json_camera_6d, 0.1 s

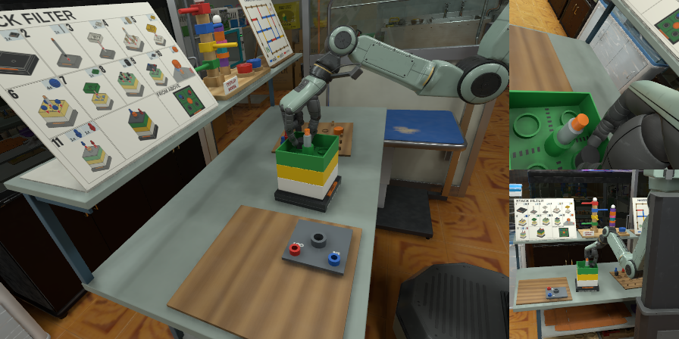R 131 -88 778, 12 86 50, -96 23 -16, 11, tips 20 34 148, 21 75 150, 8 54 76, -14 52 68. Base. Camera 494, -12 -86 -50
{"arm": {"position": [0.131, -0.088, 0.778], "rotation": [0.250, 0.463, -0.850, -0.961, 0.229, -0.158], "gripper": 0.011, "thumb": [0.020, 0.034, 0.148], "index": [0.021, 0.075, 0.150], "middle": [0.008, 0.054, 0.076], "ring": [-0.014, 0.052, 0.068]}, "base": [0.000, 0.000, 0.000]}

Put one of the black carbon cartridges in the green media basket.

{"arm": {"position": [0.131, -0.088, 0.778], "rotation": [0.250, 0.463, -0.850, -0.961, 0.229, -0.158], "gripper": 0.009, "thumb": [0.020, 0.034, 0.148], "index": [0.021, 0.074, 0.150], "middle": [0.008, 0.054, 0.076], "ring": [-0.014, 0.052, 0.068]}, "base": [0.000, 0.000, 0.000]}
